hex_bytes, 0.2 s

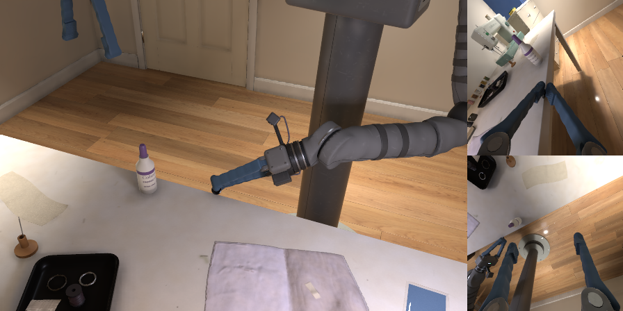R -278 320 803, 0 100 0, -78 0 63, 124. L -24 589 696, -93 38 -5, 25 71 66, 2. Camera 607, 1 59 80, 100 -1 0

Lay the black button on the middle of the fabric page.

7D27BD8618128727D552980B74C7F07ED7CC7FFFFF
